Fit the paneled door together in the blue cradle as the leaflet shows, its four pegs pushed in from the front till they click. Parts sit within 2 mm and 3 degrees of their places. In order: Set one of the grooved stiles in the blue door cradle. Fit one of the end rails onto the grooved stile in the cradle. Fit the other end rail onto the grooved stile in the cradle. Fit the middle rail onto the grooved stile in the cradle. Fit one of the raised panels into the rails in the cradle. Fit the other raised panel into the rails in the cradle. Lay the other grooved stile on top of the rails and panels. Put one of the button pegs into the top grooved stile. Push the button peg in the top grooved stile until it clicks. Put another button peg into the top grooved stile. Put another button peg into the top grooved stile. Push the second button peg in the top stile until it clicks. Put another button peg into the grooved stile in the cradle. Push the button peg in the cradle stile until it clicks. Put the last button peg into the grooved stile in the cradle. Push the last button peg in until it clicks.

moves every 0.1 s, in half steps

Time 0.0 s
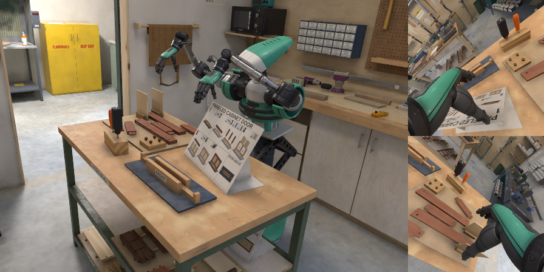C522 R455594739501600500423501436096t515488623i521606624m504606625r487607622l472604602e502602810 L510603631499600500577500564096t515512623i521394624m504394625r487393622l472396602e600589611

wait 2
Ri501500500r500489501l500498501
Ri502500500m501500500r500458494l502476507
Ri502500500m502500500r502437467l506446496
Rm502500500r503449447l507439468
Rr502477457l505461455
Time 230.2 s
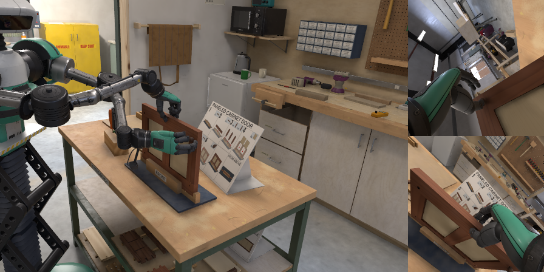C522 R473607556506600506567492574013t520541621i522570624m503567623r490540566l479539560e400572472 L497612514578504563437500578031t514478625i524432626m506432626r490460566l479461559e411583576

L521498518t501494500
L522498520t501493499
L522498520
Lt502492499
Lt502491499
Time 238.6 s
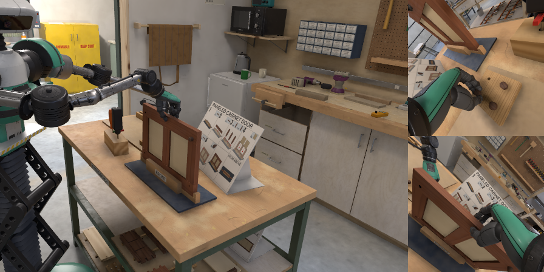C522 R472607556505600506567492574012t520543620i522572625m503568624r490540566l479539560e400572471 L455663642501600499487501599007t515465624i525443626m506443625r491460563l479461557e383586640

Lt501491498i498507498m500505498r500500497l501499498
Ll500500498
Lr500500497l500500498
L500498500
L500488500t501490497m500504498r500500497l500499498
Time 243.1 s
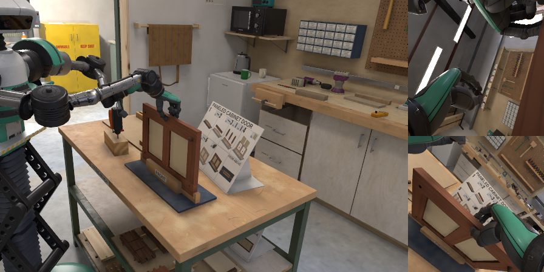C522 R472607555505600506567492574012t520543620i523572625m503568623r490540566l479539560e400572471 L455581597570507571454581537008t515466624i524443626m506443626r490457556l478459551e374578648

L439586457480510477500
L440586459480508479500
L440586461480508479500e508570468
L445584464481508481500e491580467
L452578470482508485500e475582469
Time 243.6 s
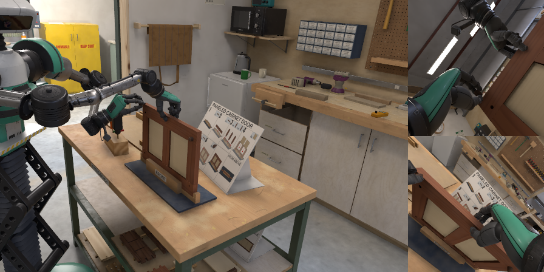C522 R472607555505600506567492574012t520543620i523572625m503568624r490540566l479539560e400572471 L439603586578505563474594524008t515466624i524443626m506443626r490457556l478459551e376595641

L468562481485506488500e473564475
L487546494490504491500e478542484
L504526505494502496500e483520493
L512512511497500499500e489506499
L509502508e494500502
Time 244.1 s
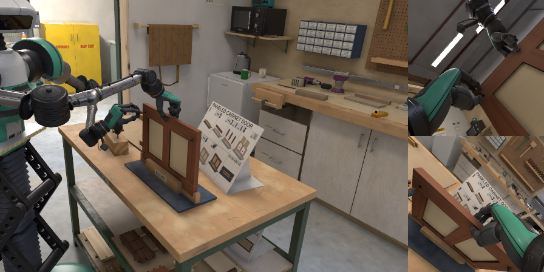C522 R472607556505600506567492574012t520543620i523572625m503568623r490540566l479539560e400572471 L438612586580505560481596518008t515466624i524443626m506443626r490457556l478459551e370605638

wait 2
L500500500
hold
L503500501
L506500504501500497500
L506500506503500497500e491504503
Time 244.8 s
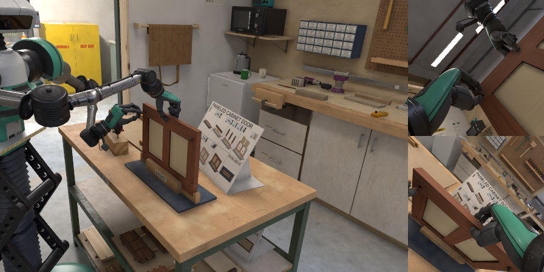C522 R472607555505600506567492574012t520543620i523572625m503568623r490540566l479539560e400572471 L439612586580504561481596518008t515466624i524443626m506443626r490457556l478459551e370605638

L507500508503500497500e487506504
L506500506e489504504
L506498504e492504501
L506500504e492504501
L506500504e492504501
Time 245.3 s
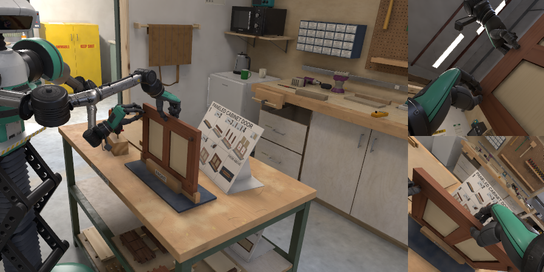C522 R472607556505600506567492574012t520543620i523572625m503568623r490540566l479539560e400572471 L441612588579502561482596520008t515466624i524443626m506443626r490457556l478459551e367606638

L506500506e490504501
L508500506i498508497e490504501
L508500506t501492497i498506497e492504501
L508500506t501494498i499505498m500503498r499500501e492504501
L509500508t502492497l500500501e494502502
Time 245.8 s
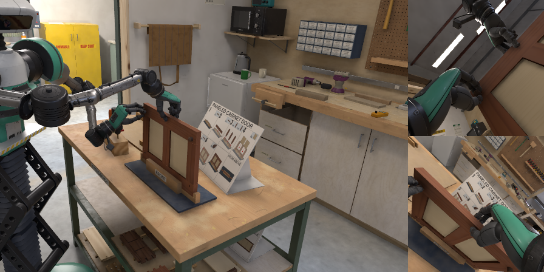C522 R473607556506600506567492574012t520543620i522572625m503568623r490540566l479539560e400572471 L442612589580502560483596520008t515466624i524444625m506443625r490457556l478459551e365607638

L510502509t502491498
R500498500500500500500 L499500498t502490497i498506498m500503499
Lm500504499r500500499
L497498497t499496499i500502500m500503499l500500499
hold
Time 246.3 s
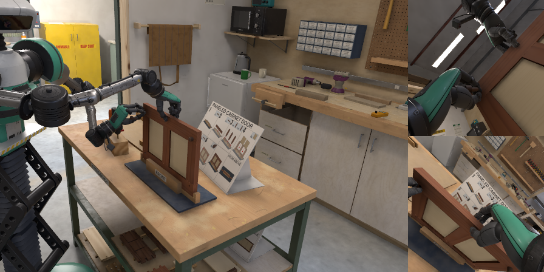C522 R473607556506600506567492574012t520543620i523572625m503568623r490540566l479539560e400572471 L443612589580502561482596520000t517459622i523448624m506446624r489457556l478459551e365608638

hold
Lt500497499i499503499m500502500
Lt500496499i499503499
Lt499505502i500499501m500498502r500502507l501502507
Lt499503502i501500501m500499502
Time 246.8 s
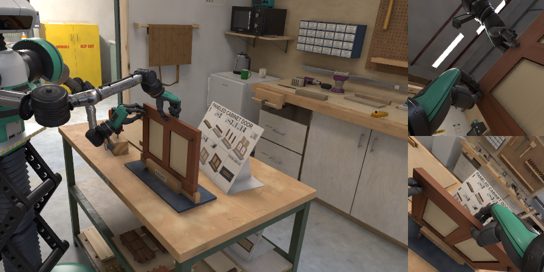C522 R473607556506600506567492574012t520543620i523572625m503568623r490540566l479539560e400572471 L443612589580502561482596520000t515459623i523448625m506448624r490458557l478459552e365608638

L492500496t500510502i501489501m500489501
L484500491t500513501i500486500m500485500
L475498483t500515500i500483500m500483500r500500502l500500502e485516492
L469494477502500499500m500490500e475524489
L471482478506496500500i500494500r500500502e475522489
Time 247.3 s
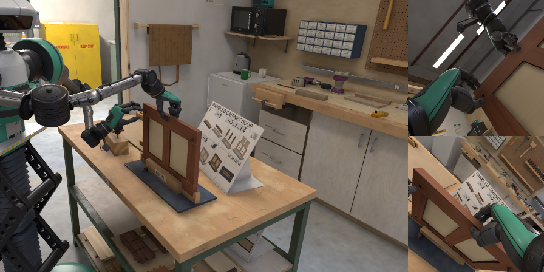C522 R473607556506600506567492574012t520543620i523572625m503568623r490540566l479539560e400572471 L438611586580502561482596520030t515476624i524431626m506430625r490459564l478461559e362611637

L480462484511494501500r500500502l501500501e486510496
L494440496518488502500
L509422508524484502500r500501501
L523410519527482506500
L534406526527482512500
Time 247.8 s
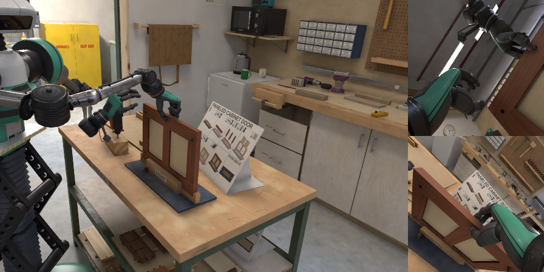C522 R473607556506600506567492574012t520543620i523572625m503568623r490540566l479539560e400572471 L437594586572493569476591534034t515478624i524429626m506429625r490460566l479461560e362608639

L543410534525482517500
L551416538523482519500
L556424542521482525500e522448522
L562432547518484528500
L566440552515488531500
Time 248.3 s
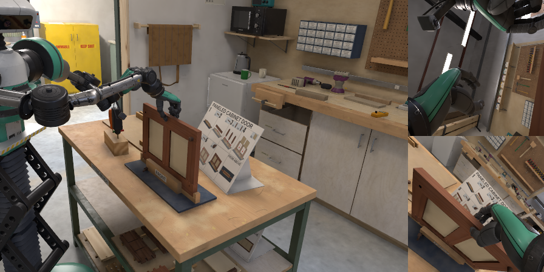C522 R473607556506600506567492574012t520543620i523572625m503568623r490540566l479539560e400572471 L451572597561491579452575545034t515478624i524429626m506429625r490460566l479461560e367596644

L569448555513490533500
L571456560510492535500
L571464565508496537500
L569472567507498538500
L568478570502500537500
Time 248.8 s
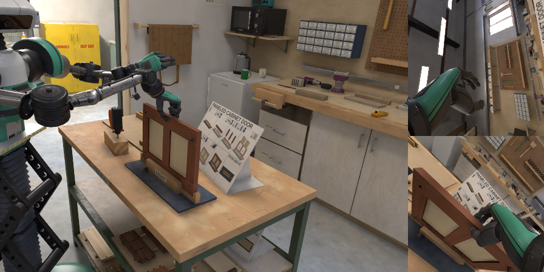C522 R473607556506600506567492574012t520543620i523572625m503568623r490540566l479539560e400572471 L469562613557502582428551548034t515478624i524429626m506429625r490460566l479461560e369584649

L565488573500504538500
L562496576498506539500
L557506576496508537500
L550516574493512536500
L542524568491514535500
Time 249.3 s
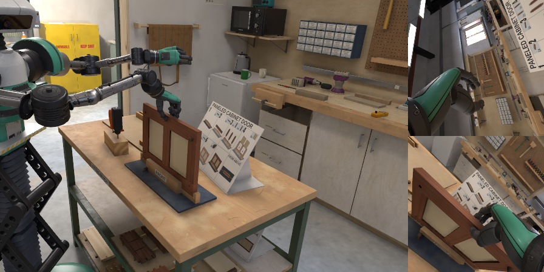C522 R473607556506600506567492574012t520543620i523572625m503568623r490540566l479539560e400572471 L485562632557523579418525552034t515478624i524429626m506429625r490460566l479461560e369576651

L534532562488516534500
L524540553488516532500
L515546545488518532500
L506552530486518532500
L497554516485516530500
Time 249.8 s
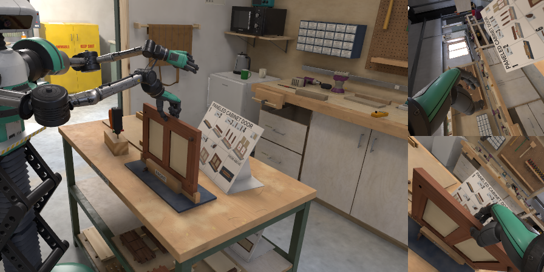C522 R473607556506600506567492574012t520543620i523572625m503568623r490540566l479539560e400572471 L491574645558548566422507563034t515478624i524429626m506429625r490460566l479461560e368572652

L486560503486514532500
L477562493484512533500
L471564489484512533500
L465566489484512533500
L461568492484514533500
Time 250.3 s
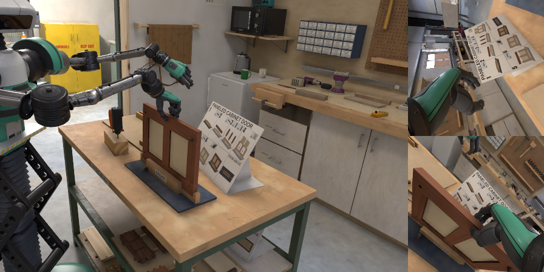C522 R473607556506600506567492574012t520543620i523572625m503568623r490540566l479539560e400572471 L486590643548570553430495571034t515478624i524429626m506429625r490460566l479461560e367572652

L456568496483516531500
L454572503482518529500
L453572510482518527500
L452572514482520527500
L453572518482522527500
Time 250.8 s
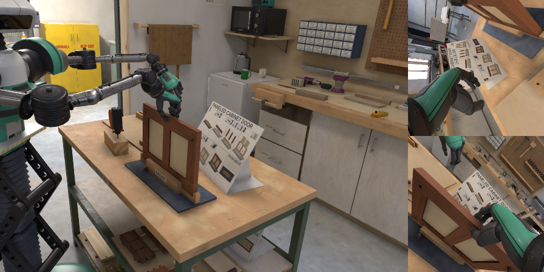C522 R473607556506600506567492574012t520543620i523572625m503568623r490540566l479539560e400572471 L472612643532589532446490584034t515478624i524429626m506429625r490460566l479461560e363570654

L452574520483524525500
L452574520483524525500
L451576523483524525500
L450578521485526524500
L450578521487526523500e526534485
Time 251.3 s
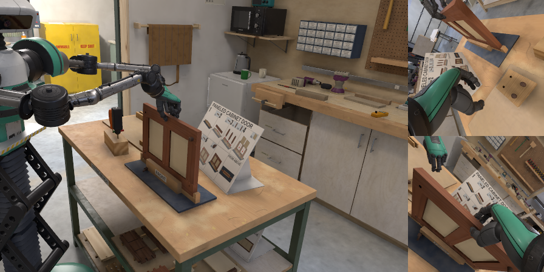C522 R473607556506600506567492574012t520543620i523572625m503568623r490540566l479539560e400572471 L459633648516598512469494595034t515478624i524429626m506429625r490460566l479461560e365577652

L452580520487524523500
L458578519488520521500
L465574514491516518500
L477560508496512512500
L489546504497506505500
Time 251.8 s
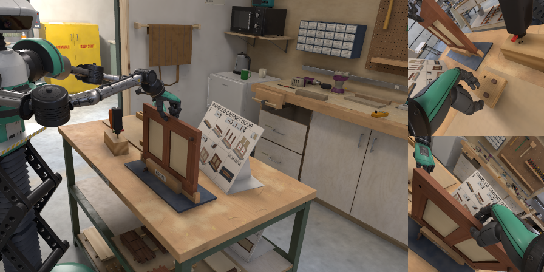C522 R473607556506600506567492574012t520543620i523572625m503568623r490540566l479539560e400572471 L448653652501600500486500599034t515478624i524429626m506429625r490460566l479461560e374587646

L494528502499502503500
hold
hold
L500498500
hold
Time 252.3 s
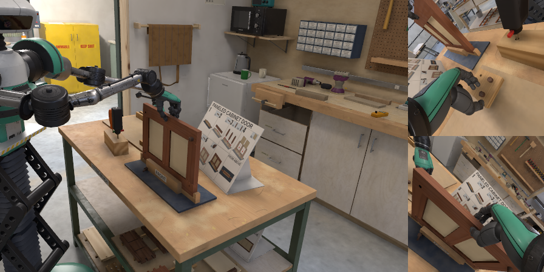C522 R473607556506600506567492574012t520543620i523572625m503568623r490540566l479539560e400572471 L447657652500600499487501599034t515478624i524429626m506429625r490460566l479461560e376589644

L500502500
L500512500502500499500
L501522497
L501526496501500497500
L501524496
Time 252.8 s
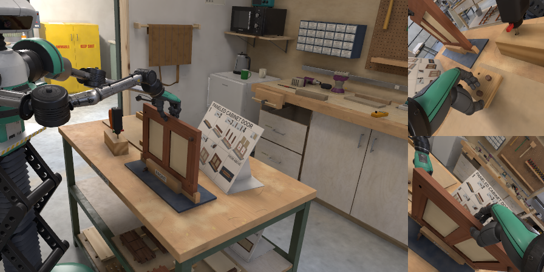C522 R473607556506600506567492574012t520543620i523572625m503568623r490540566l479539560e400572471 L448661652501600500487500599034t515478624i524429626m506429625r490460566l479461560e377590643

L499514498
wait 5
L498498501
hold
hold
Li500501500
Lt500495500i500506500m500505500
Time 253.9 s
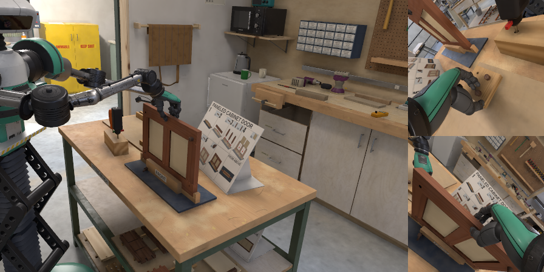C522 R473607556506600506567492574012t520543620i523572625m503568623r490540566l479539560e400572471 L448662652501600500487500599034t515478624i524429626m506429625r490460566l479461560e377591642

hold
Li500506500m500505500
Lt500496500i500506500m500505500
Lt500496500i500506500m500505500
Lt500496500i500506500m500505500
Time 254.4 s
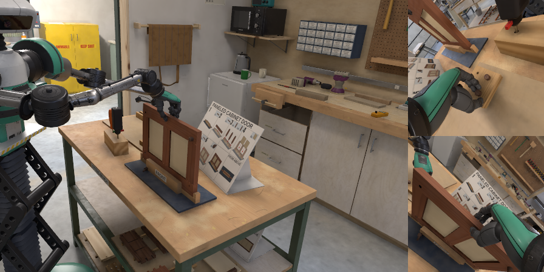C522 R473607556506600506567492574012t520543620i523572625m503568623r490540566l479539560e400572471 L448662652501600500487500599020t515472624i524438626m506436625r490460566l479461560e377591642

Lt500496500i500506500m500505500
Lt500496500i500506500m500505500
Lt500496500i500506500m500505500
Lt500501500i500501499m500505500
Lt500496499i499503498m500501499
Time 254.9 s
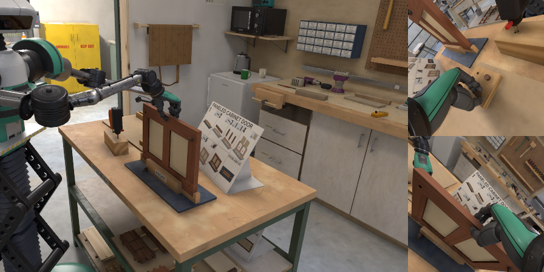C522 R473607556506600506567492574012t520543620i523572625m503568623r490540566l479539560e400572471 L448662652501600500487500599010t515469625i524445626m506443626r490460566l479461560e377591642

Lt501491497i499505498m500502498r500499498l500500498
Li499504499r500500497l501500497
Lt501492498i499505499
Lm500504498r500500497l501500497
Lr500500497
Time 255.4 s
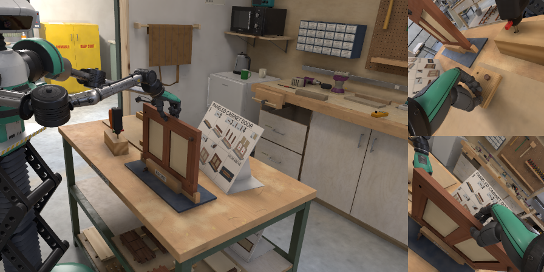C522 R473607556506600506567492574012t520543620i523572625m503568623r490540566l479539560e400572471 L447662652501600500487500599008t515467624i524445626m506442625r490460563l479461557e377591642

Ll500500498
Lr500500497l500500498
Lt501492498l500499498
L500492500r500499497
L500482500i498505498l500499498
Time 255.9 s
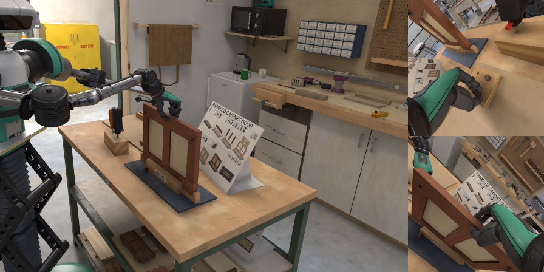C522 R473607556506600506567492574012t520543620i523572625m503568623r490540566l479539560e400572471 L448661652501600500487500599008t515467624i524445626m507443625r490460558l479460553e376591643

R497500499 L502466499502498499500
L507452496503496497500m499504498r500499499l500499499
R497500499502500499500 L516436490506492494500t502491498r500499499l500499499
R497500499 L526426483510488492500i499506498
L537416477515484489500r500499499
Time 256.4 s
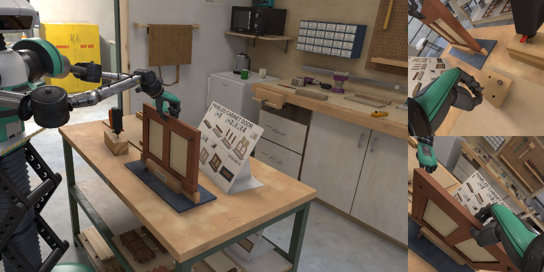C522 R472607555506600507567491574012t520543620i523572625m503568623r490540566l479539560e399573470 L452646650505600507480494598008t515467624i524445626m506443625r490459557l478459551e371584648

R497500499499500498500 L544412474520480485500e476452523
L550410473521478482500t502490497r499499499e480454517
L552410472521478480500r499499499
R499500498502500499500 L550412474520476478500
R499500498 L552412478519476477500
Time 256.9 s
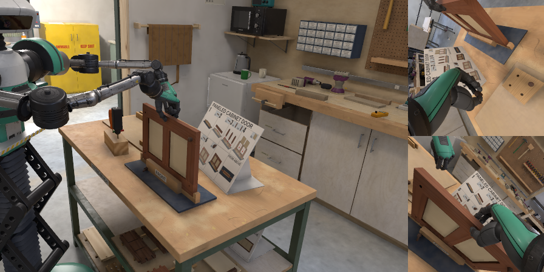C522 R472607555507599507566490574012t521543620i523572625m503568623r490540566l479539560e399573470 L464624644517595527460482590007t515466624i524445626m506443625r490457556l478458551e367575652

L549414481519476477500
R497500499 L548416486519478475500
R497500499501502497500 L549418494518480473500
L547420501516480471500
R499500498500500500500 L544422512515482470500
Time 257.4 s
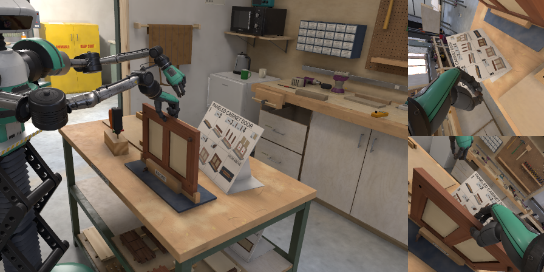C522 R472607555509599508567488574012t521543620i523572625m503568623r490540566l479539560e399574468 L479599643532581548436481574007t515466624i524445626m506443625r489457556l478458551e370573651

L541424522514484466500
L537428528512488466500
L531430530511488465500
L526434521511488465500
L517438507514486466500
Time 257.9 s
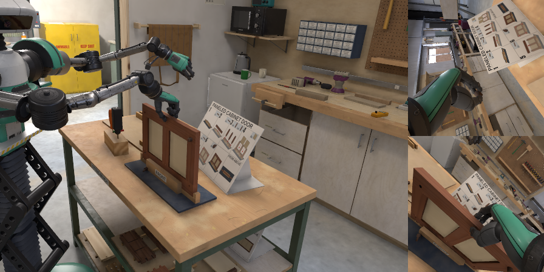C522 R472607555508599508566488574012t521543620i523572625m503568623r490540566l479539560e399574468 L488579649548563561424495564007t515466624i524445626m506443625r489457556l478458551e370572651

L507442489514484468500
L497448473514484468500
L489454455514484466500
L480460441514486466500
L471468432512486466500
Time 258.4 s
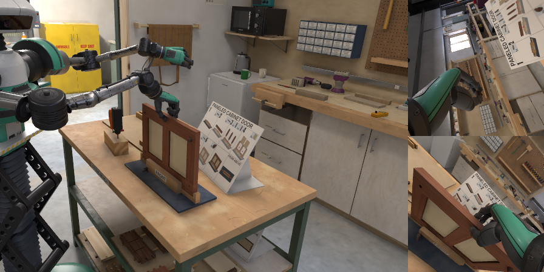C522 R472607555508599508566488574012t521543620i523572625m503568623r490540566l479539560e399574468 L486566639554538575416513553007t515466624i524445626m506443625r489457556l478458551e368571652

L464476426509488465500
L459484421506492462500
L454492421504494463500
L448502421502496463500
L446510421500498462500e506524494
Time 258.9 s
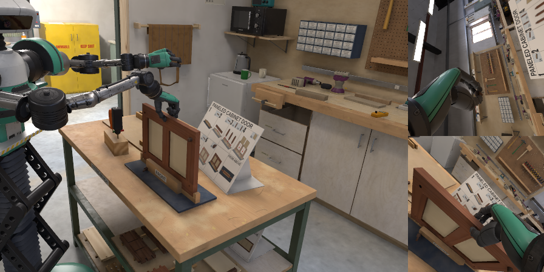C522 R472607555508599508566488574012t521543620i523572625m503568623r490540566l479539560e399574468 L474563618558516580422539549007t515466624i524445626m506443625r489457556l478458551e367575652

L445518424497502461500
L443526426497504461500
L440534429494504464500
L440540434492506465500
L442546440488510466500
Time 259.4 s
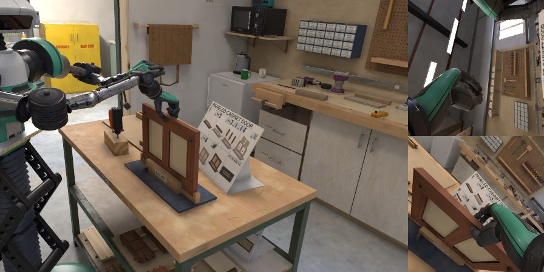C522 R472607555508599508566488574012t521543620i523572625m503568623r490540566l479539560e399574468 L458571599565499576443566550007t515466624i524445626m506443625r489457556l478458551e369586649

L443554443487510467500
L443564450483510470500
L442572454480512473500
L445580462478512474500e489552474
L447588467475512477500t501491497i498507497m500504499
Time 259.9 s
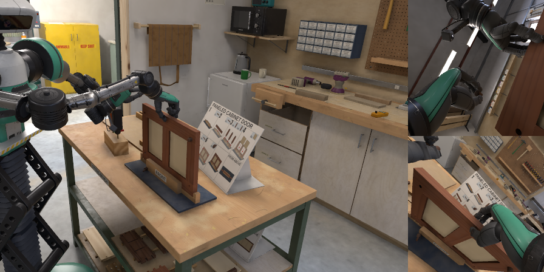C522 R472607555508599508566488574012t521543620i523572625m503568623r490540566l479539560e399574468 L444586587572494569467584542007t515466624i524445626m506443625r489457556l478458551e366601642

L451592474473512482500
L458594481472512486500
L470582491475510489500
L485566501480508492500
L501544508486504496500
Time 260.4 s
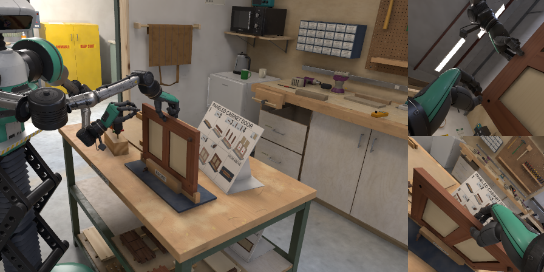C522 R472607555508599508566488574012t521543620i523572625m503568623r490540566l479539560e399574468 L435609583579499561484596523007t514467624i524446625m506443625r489457556l478458551e362611636

L513524514493502498500e487510498
L515510512e487506500
L506504506498500501500
hold
hold
hold
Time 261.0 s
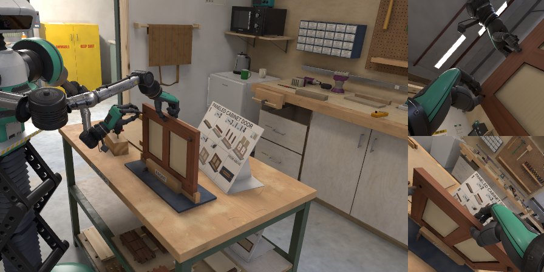C522 R472607555508599508566488574012t521543620i523572625m503568623r490540566l479539560e399574468 L437611585580500560484597520007t514467624i524446625m506443625r489457556l478458551e360612636

L503500501501498502500
L507500502501494502500
L509500501500492500500
L510502503500492500500
L508502504500494500500e492514488
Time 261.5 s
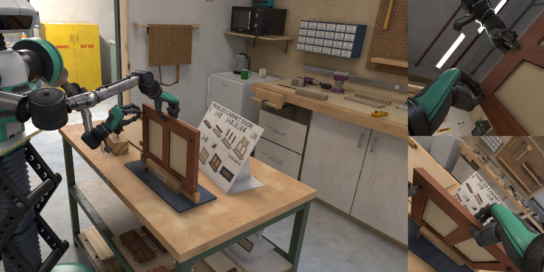C522 R472607555508599508566488574012t521543620i523572625m503568623r490540566l479539560e399574468 L439612586576501565483597519007t514467624i524446625m506443625r489457556l478458551e360614634

L505500503e487514492
L503500503e490506497
L503500503
L505498503
L505500503
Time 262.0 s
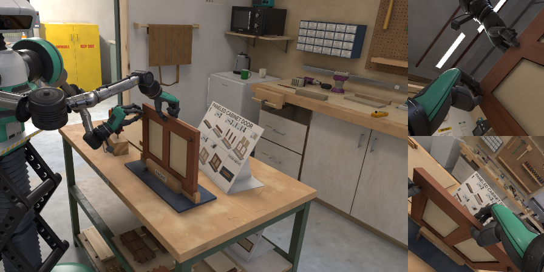C522 R472607555508599508566488574012t521543620i523572625m503568623r490540566l479539560e399574468 L440612587576501565482597519007t514467624i524446625m506443625r489457556l478458551e359616633

L503500503
L503498503
L503498503
L503500503i499505499
L505500503
